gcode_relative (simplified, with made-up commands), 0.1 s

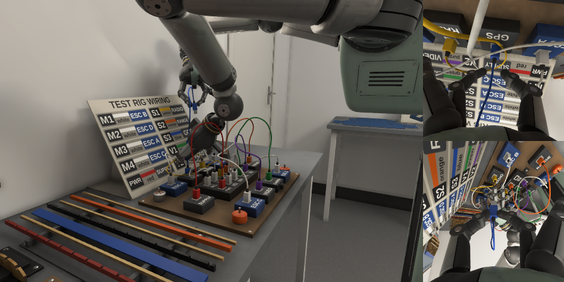R 600 -20 246, -35 40 -85, -83 -56 8, 10, tips 0 -15 146, 23 103 129, 0 13 145, -23 103 129. L 545 122 86, 68 -10 -72, 4 99 -9, 25, tips 0 22 145, 23 -102 129, 0 -20 147, -23 -100 131. Base. Camera 73 780 317, 49 -85 -21, -87 -50 0

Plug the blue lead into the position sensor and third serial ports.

T1 G91 G1 X0.0 Y0.0 Z0.0 A0.0 B0.0 C0.0 S0.0
T2 G91 G1 X6.1 Y0.3 Z7.3 A-0.1 B0.8 C0.0 S24.1
